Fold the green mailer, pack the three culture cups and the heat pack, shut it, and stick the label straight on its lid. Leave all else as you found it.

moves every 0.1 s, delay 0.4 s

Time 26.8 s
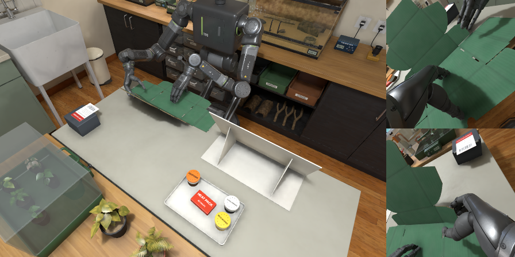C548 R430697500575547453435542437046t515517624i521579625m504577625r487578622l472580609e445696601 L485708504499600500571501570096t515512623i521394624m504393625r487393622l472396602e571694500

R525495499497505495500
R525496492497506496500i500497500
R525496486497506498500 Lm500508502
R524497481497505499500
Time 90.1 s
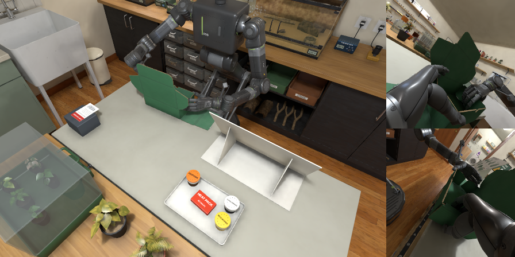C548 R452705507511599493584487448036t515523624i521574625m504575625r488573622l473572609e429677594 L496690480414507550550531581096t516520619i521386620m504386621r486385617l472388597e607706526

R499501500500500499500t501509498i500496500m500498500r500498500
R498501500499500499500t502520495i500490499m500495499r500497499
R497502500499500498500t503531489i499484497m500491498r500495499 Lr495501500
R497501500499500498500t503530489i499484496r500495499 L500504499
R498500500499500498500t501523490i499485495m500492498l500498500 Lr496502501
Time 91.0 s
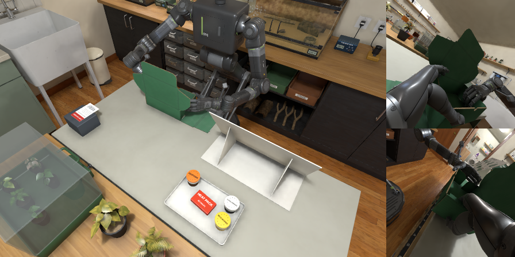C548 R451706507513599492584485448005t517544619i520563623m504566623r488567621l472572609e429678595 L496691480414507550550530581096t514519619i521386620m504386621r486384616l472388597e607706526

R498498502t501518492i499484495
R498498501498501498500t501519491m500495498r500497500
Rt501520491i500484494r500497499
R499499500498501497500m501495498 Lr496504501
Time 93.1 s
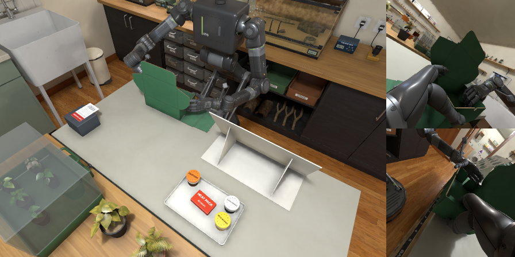C548 R450707508507600495585491448003t516542621i521560624m504561623r488561621l473566608e428676594 L496691480414507550550530582096t515520619i521386620m504386621r487386618l472388597e607706526

R502511499505500507500
R502512499505500507500
R502512500505500506500 Lr497501501
R502513500505500506500
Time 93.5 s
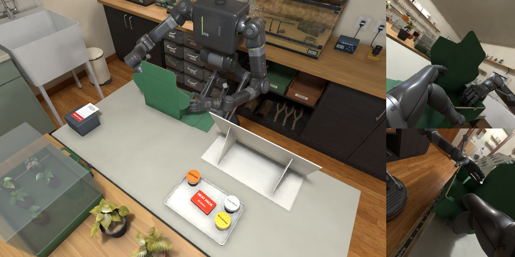C548 R450707508504600497585495447003t516542622i521560624m504561623r488561621l473566608e428675593 L496691480414507550550530582096t515520619i521386620m504386621r487386617l472388597e607706526

R502513500506500507500
R502514500506500507500
R502514500506500507500
R502514500505500506500
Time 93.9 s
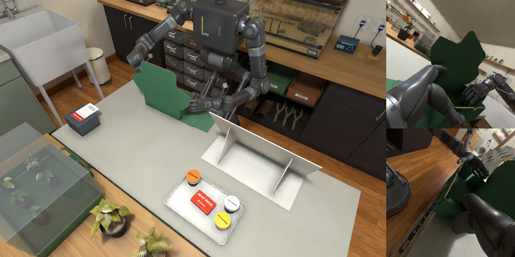C548 R450707507497600501585503447003t516542622i521560624m504561624r488561621l473566608e428674591 L496691480414507550550530582096t515520619i521386620m504386621r487386617l472388597e607706526

R501514500504500504500
R501514500503500502500
hold
hold
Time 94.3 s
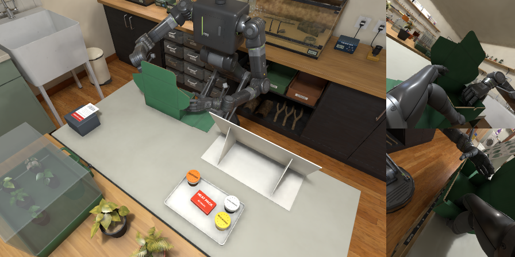C548 R451707507487599507584514447004t516541622i521559623m504560623r488560620l473566608e428672587 L496691480414507550550529582096t515520619i521386620m504386621r487385617l472388597e607706526

hold
L500497498
L501493498i500501500r497503502
R500512501 L501489499
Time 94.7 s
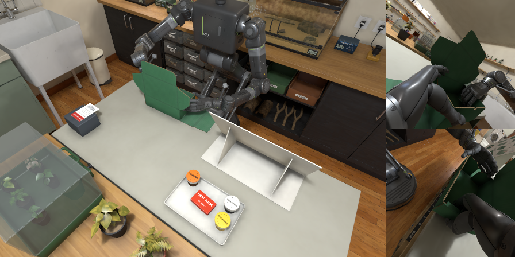C548 R451708507485599508583517447004t516540622i521559623m504559623r488560620l473566608e428672587 L496691480414507550550529582096t515520619i521386620m504386621r487385617l472388597e607706526

L500487500499500500500t500498501i500502501m500502501r501502501l500502502
L500485502492501500500t500496501i500503501m500501500r502500500
L499485505484501499500t500498501i500502501m500501501r502501501
L499484509476502498500t500497501i500502501l500502501
L498485511471502497500t500489503i500506502m500503501r501503502l500503502
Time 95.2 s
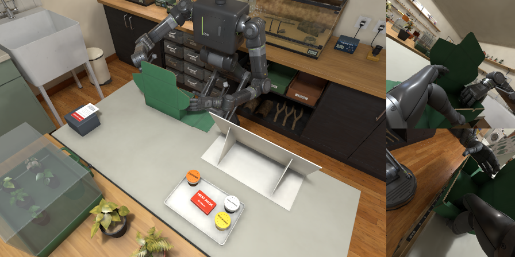C548 R451708507485599508583517447004t516540622i521559623m504559623r488560620l473566608e428672587 L497688480414507550550529582096t515520619i521387620m504386621r485388619l471388597e608705524

L498487513470502495500t500498502i500503502m500504503
L497490515471501493500t500498501i500501500m500502500r500504502l500502501
L495494518474500489500t500489503i500505502m500504501
L492496520477499486500t500500501i500502501m500504502r500504501l500501501
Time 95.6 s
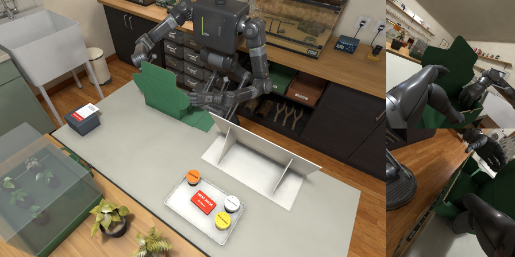C548 R451708507485599508583517447004t516540622i521559623m504559623r488560620l473566608e428672587 L497683483415520549552546572096t515516620i521390621m504387622r487389620l472393600e609704521

L490498523478498484500t500501500i500500501m500503502
L488499525478497483500t500504499i500501501m500502501r500503500l499499500
L485501528477495481500t500498500m500504500e472512502
L482502529477494480500t500496501i500503501m500505500r500503500l500502501e457519507
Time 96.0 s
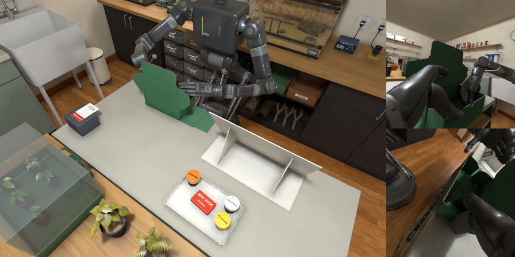C548 R451708507485599508583517447004t516540622i521559623m504559623r488560620l473566608e428672587 L496680489419546537559563550096t515507623i521395624m504392623r487393622l473398604e614698514

L480504530478492479500i500503501
L479506530479491478500t500494502i500505501m500502501r500503500l500501501
L478507531480490477500t500499501i500503501m500502501r500501500
L479508530481491477500t500496501m500502500r500502500e433501501
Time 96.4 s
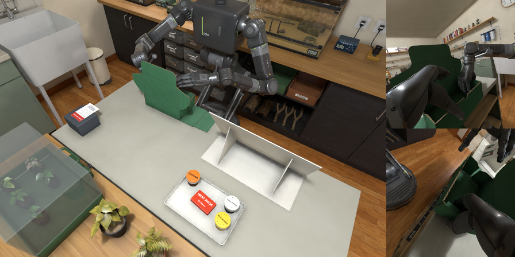C548 R451708507485599509583517447004t516540622i521559623m504559623r488560620l473566608e428672587 L492681499432572516572560534096t515510623i521396625m504396625r487397622l472399604e606701513

L486506520487493484500t500490502i500505501m500505500e455497497
Lt500480503i500510502m500506500
Lt500504499i500499499m500499500l500499500
Lm500497500
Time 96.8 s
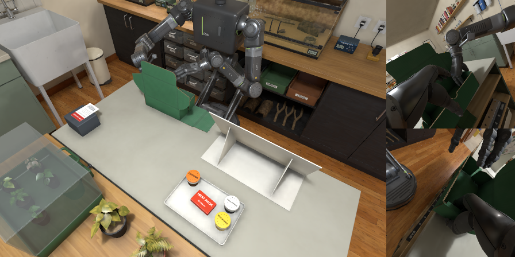C548 R451708507485599508583517447004t516540622i521559623m504560623r488560620l473566608e428672587 L484684510456589487584546528090t515505625i521400626m504399626r487399622l472401605e581705515

Lt500513497i500494498
hold
Ll500499500
L500500498
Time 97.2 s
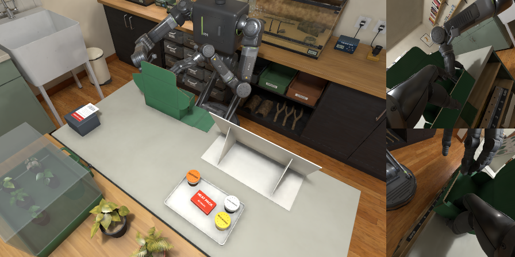C548 R451708507485599508583517447004t516540622i521559623m504559623r488560620l473566608e428672587 L482685514466591477587540529072t515493627i521407627m504404625r487400622l472400605e576704514

hold
hold
hold
Lt504498501i500498500
Lt530481501i501487495m500492500r500497499
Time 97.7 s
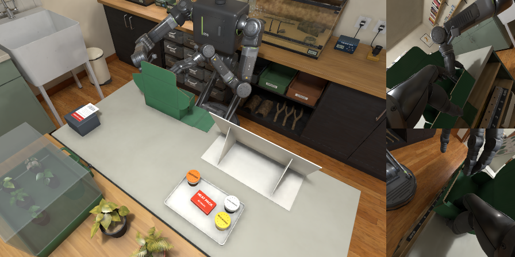C548 R451708507485599508583517447004t516540622i521559623m504560623r488560620l473566608e428672587 L483685513466591478587540528090t515506624i521401625m504401625r487400622l472400605e576704514

Lt554452489i503474488m500479497r499486497l498496498
Lt554427470i505466480m500457485r497472490l493488492
Lt522416454i505471479m500461483r496464481l490482486
Lt491434459m500475486l491483485
Lt480462476m500489491r498487490l495490490
Lt492489493i500497496m500494494r499493493l498496495
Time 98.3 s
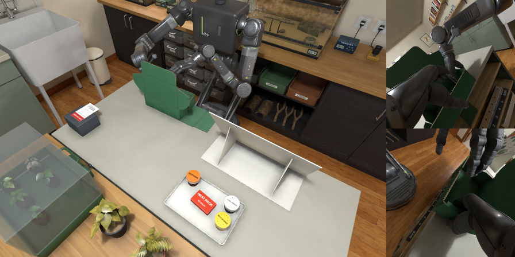C548 R451708507485599508583517447004t516540622i521559623m504560623r488560620l473566608e428672587 L483685513466591477587540528078t557477622i523382618m504386624r487391620l471398604e576704514

Lt496502504i501505505m500516511r500502502l499499498
Lt493511513i502515513m500573518r502546520l501517512
Lt481515516i502522517m501606483r506594502l510562513
Lt472516513i501524515m501585446r507595456l516581482
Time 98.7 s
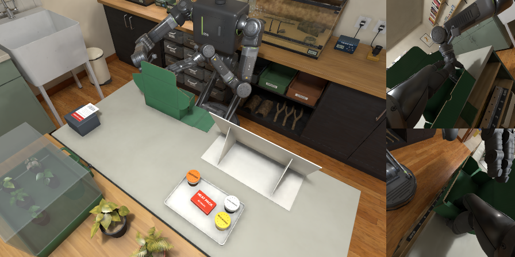C548 R451708507485599508583517447004t516540622i521559623m504560623r488560620l473566608e428672587 L483685513466591477587540528030t562400576i527359600m504351607r483360603l461380588e576704514

Lt476510507m501539445r504556438l513561457
Lt485506501m500506473l508523455
Lt492507497i500504502m500500493r500499486l504502481
Lt502507497m500499495r500499497l501499495
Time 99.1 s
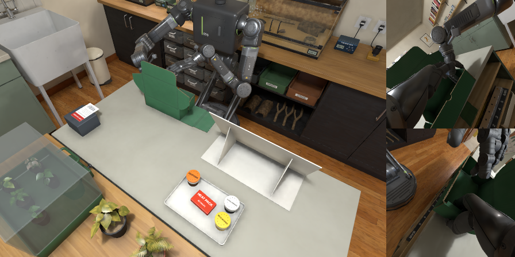C548 R451708507485599508583517447004t516540622i521559623m504560623r488560620l473566608e428672587 L483685513466591478587540528000t553415592i529376614m505443611r487431616l467420605e576704514

L495501501500499497500t501502499l501500497e490498497
L484504505502495492500t500502500r500500499l500500498e469491493
L476507508503493488500t500502500m500500499l500500498e455487494
L475508508503493488500t499502500e456488500
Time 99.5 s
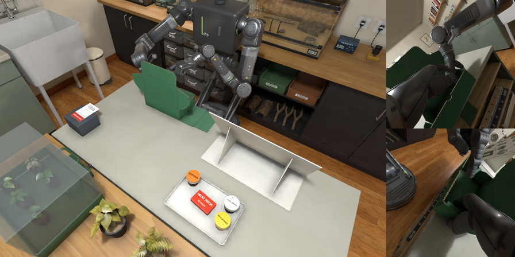C548 R451708507485599508583517447004t516540622i521559623m504560623r488560620l473566608e428672587 L483685513466591477587540528000t533419595i529389621m505460568r490463560l478463557e576704514

L481508506501494491500
L489509503501497495500
L494510501l501500500
L498510499
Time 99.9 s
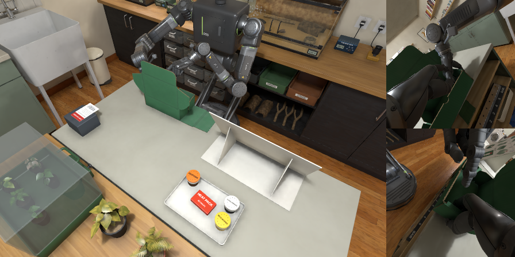C548 R451708507485599508583517447004t516540622i521559623m504560623r488560620l473566608e428672587 L477687516477595478589530535000t533422594i529390621m505460564r490462559l478463555e562700513

L499509499500500500500
L500507499
L500507499
L500508499
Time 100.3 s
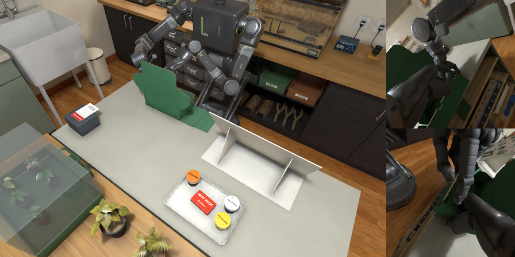C548 R451708507485599508583517447004t516540622i521559623m504560623r488560620l473566608e428672587 L473691517484596478589523538000t532422594i529390621m505460564r490463558l478462555e559699514

L500509499
L500510499i501502501
L500510498
L500511498
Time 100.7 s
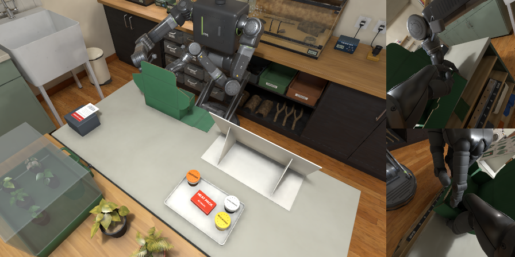C548 R451708507485599508583517447004t516540622i521559623m504560623r488560620l473566608e428672587 L473693517484596478589524538000t532422594i528389620m505460564r490463558l478462555e561701515

L500511498
L500510498i501506503
Li501508504
Li501509504
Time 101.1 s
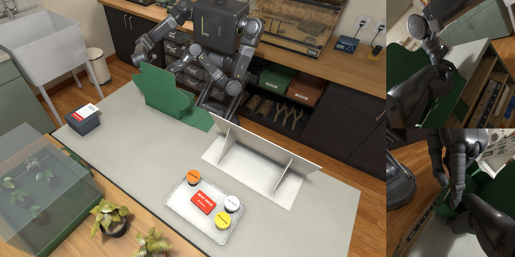C548 R451708507485599508583517447004t516540622i521559623m504560623r488560620l473566608e428672587 L473695518482596477589526538000t532422594i529385619m505460564r490463558l478462555e563701516

L501508497i500512505
Li500513506
Li500514506
Li499516506
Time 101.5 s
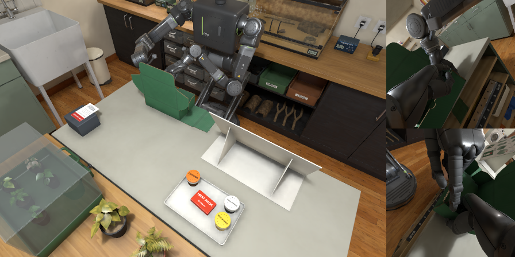C548 R451708507485599508583517447004t516540622i521559623m504560623r488560620l473566608e428672587 L472696518481595477589527538000t532422594i530381618m505460564r490463558l478462555e563702516

Li499518507
L501507498i499519507
L502501497503502494500
L503493495505504492500i498521507e489488484
L504489493507507490500i498521506e488481473
L504488492508509490500i498520505e490476467
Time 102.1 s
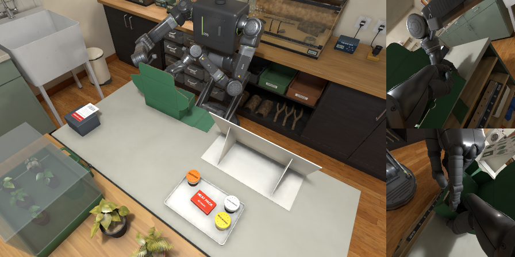C548 R451708507485599508583517447004t516540622i521559623m504560623r488560620l473566608e428672587 L472695518480595477588527538000t532422594i530383618m505460564r490463558l478462555e563702516

L503491491508511489500i498514503e494472464
L502494490508513488500i498511502e496468462
L500495491506510491500i500493499e498473470
L500499494504506494500i501487497e500483481
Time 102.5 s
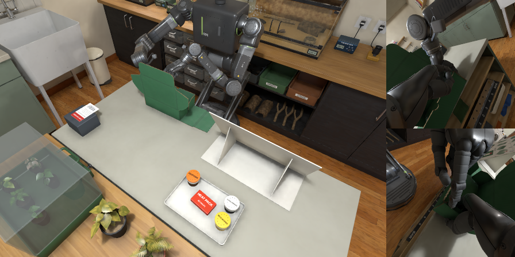C548 R451708507485599508583517447004t516540622i521559623m504560623r488560620l473566608e428672587 L473692517485597482591521535000t532422594i530392622m505460564r490463558l478462555e561698511

L500503498i501486496e502491489
L500505499i501491497e504495492
L500507499i500496499e505498496
L499509499i501496499
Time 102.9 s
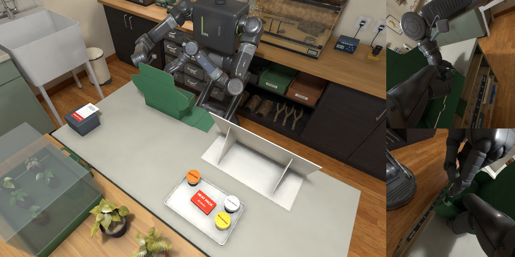C548 R451708507485599509583517447004t516540622i521559623m504560623r488560620l473566608e428672587 L474690514497600493598504521000t532422594i528402625m505460564r490463558l478462555e559686496

L498510499i501495498
L498509499i502495498
L499508499i503494498
L499506499i503494498
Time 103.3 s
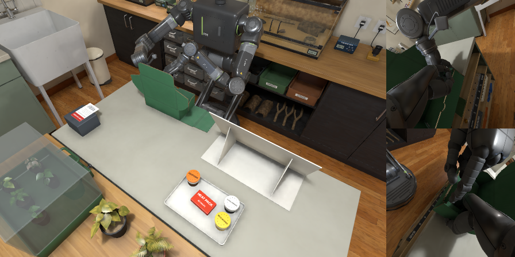C548 R451708507485599509583517447004t516540622i521559623m504560623r488560620l473566608e428672587 L474692514498600494598503520000t532422594i527393622m505460564r490463558l478462555e561685494

Li504494497
L498502500i504494497
hold
hold
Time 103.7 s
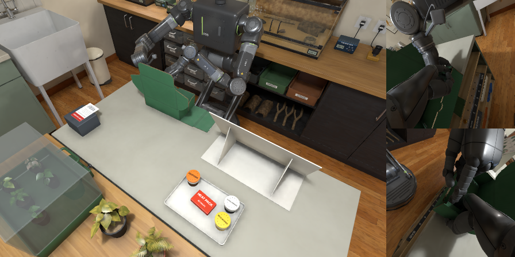C548 R451708507485599509583517447004t516540622i521559623m504560623r488560620l473566608e428672587 L474695513498600494598503520000t532422594i527392622m505460564r490463558l478462555e562686495

hold
L502500499501501501500i503495498
L505498498502501502500
L505493498i504495498
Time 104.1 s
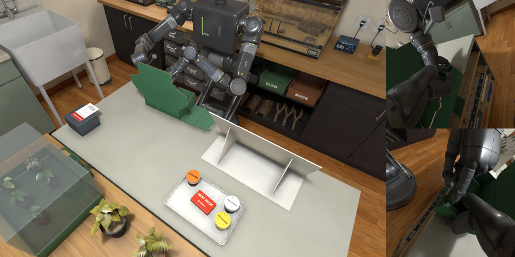C548 R451708507485599509583517447004t516540622i521559623m504559623r488559620l473566608e428672587 L474695513498600494598503520000t532422594i528391621m505460564r490463558l478462555e562686495

L502488500
L499486501
L497487502i501498499
L494490503i501498499e491493497
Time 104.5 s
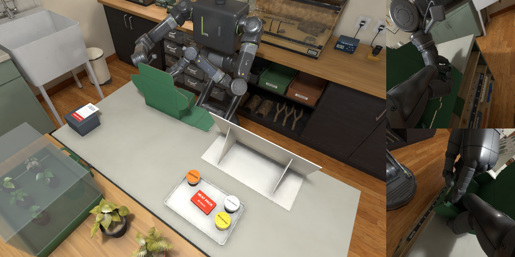C548 R451708507485599509583517447004t516540622i521559623m504559623r488559620l473566608e428672587 L475695513497600495598504520000t532422594i529389621m505460564r490463558l478462555e564687495

L493494503i500499500e492492496
L495499502i498503501e495494496
hold
Li498503501
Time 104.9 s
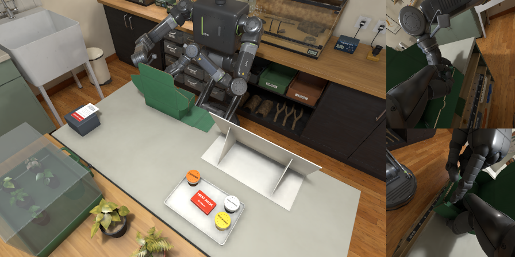C548 R451708507485599509583517447004t516540622i521559623m504559623r488559620l473566608e428672587 L475690513496600496598505520000t532422594i531387620m505460564r490463558l478462555e561684493

hold
hold
hold
hold
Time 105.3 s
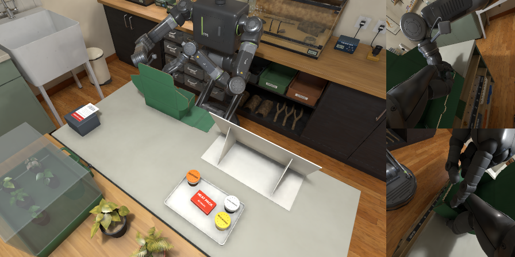C548 R451708507485599509583517447004t516540622i521559623m504559623r488559620l473566608e428672587 L473689514496600496598504520000t532422594i529390621m505460564r490463558l478462555e560683492

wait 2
L499500500
L498501500
L498502500
L499503500
L500504500
L500505499
L500506499
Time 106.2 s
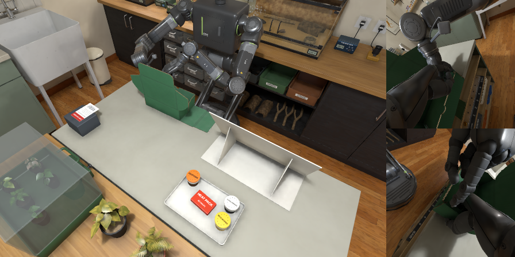C548 R451708507485599509583517447004t516540622i521559623m504559623r488559620l473566608e428672587 L473690514496600496598504520000t532422594i529390621m505460564r490463558l478462555e560683493

L500508498
L500510498
L500511497i500502501
L500513497
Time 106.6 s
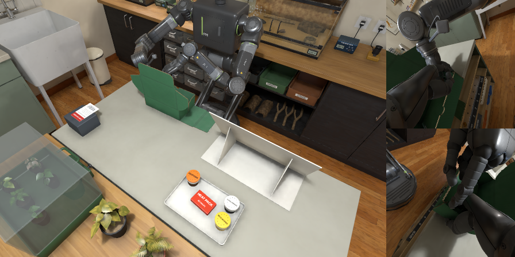C548 R451708507485599508583517447004t516540622i521559623m504559623r488559620l473566608e428672587 L473691515496600496598505519000t532422594i529389621m505460564r490463558l478462555e560684493

L501513497
L501512497
L501509497i497507503
Li496508504
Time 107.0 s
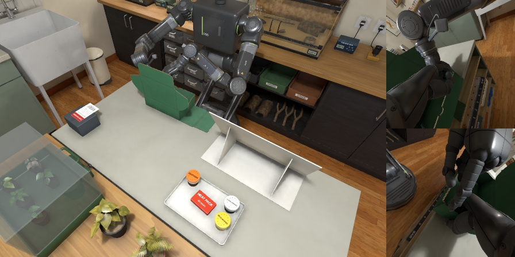C548 R451708507485599508583517447004t516540622i521559623m504560623r488560620l473566608e428672587 L472692515493600496598507519000t532422594i530386620m505460564r490463558l478462555e562685494

Li496509504
Li495510505
Li495511505
Li495512505
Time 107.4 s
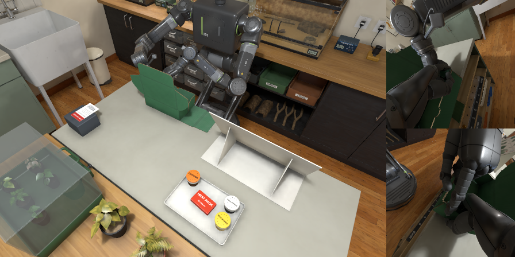C548 R451708507485599508583517447004t516540622i521559623m504560623r488560620l473566608e428672587 L472695515495600496598506519000t532422594i532382618m505460564r490463558l478462555e562686494

L503503496i494515506
Li494518507
Rt502524488i499490497m500497499 L502499497i494518507
Rt502522489m500498499 L500491499i494517506
Rt502521490i499491497 L499485499i494517506
Rt502519491i499491497 L499482499i495515504
Rt501519492m500498500l500500501 L506482495500500501500i495513503
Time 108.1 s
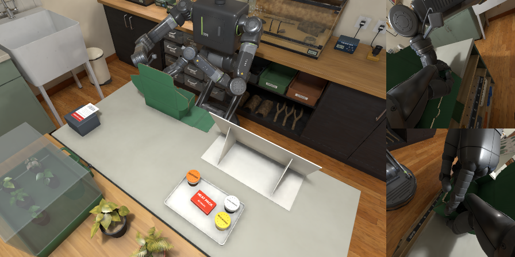C548 R451708507485599508583517447004t516540622i521559623m504560623r488560620l473566608e428672587 L471695515495600496598506518000t532422594i530385619m505460564r490463558l478462555e562685494

Rt501518492 L517485489499502504500i496511502
Ri500491498 L526489483499504506500i501497499
Rl500499500 L533492477499507506500i504490498
L535496471500510503500i504489497
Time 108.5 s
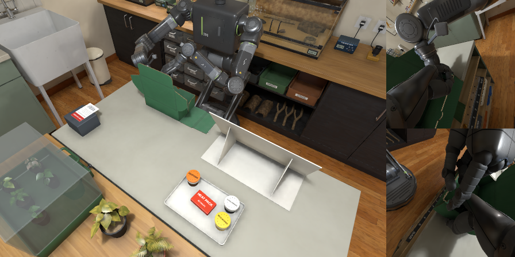C548 R451708507486599508583517447004t516541622i521560623m504560623r488560620l473566609e428673587 L471689515496600496598505519000t532422594i525401625m505460564r490463558l478462555e558683493

L532499466501513500500i503491497
L526502460502515496500
L520505454502518493500
L514508456502518491500
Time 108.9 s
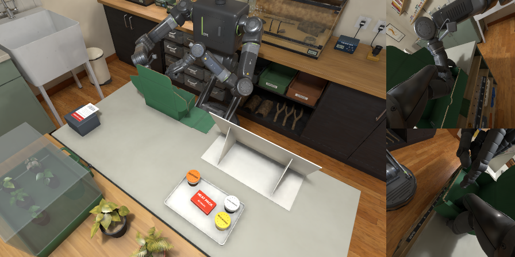C548 R451708507486599508583517447004t517541622i521560624m504560624r488560620l473565609e428673587 L483686507488599495599512510000t532422594i527395623m505460564r490463558l478462555e574683488

Rt501517493i499492498l500499500 L508513465502515492500
L503522477500510494500
L501534484499507495500
L500540489499505496500
